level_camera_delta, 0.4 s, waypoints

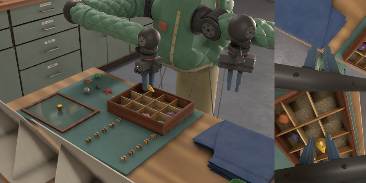R 44 711 1359, 0 100 1, 75 -1 66, 24. L 327 591 1123, 0 100 0, -92 0 40, 16. Base. Camera 822, 0 48 88, 100 0 0

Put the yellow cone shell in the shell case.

R524517450499483500497 L499500500 B500500500
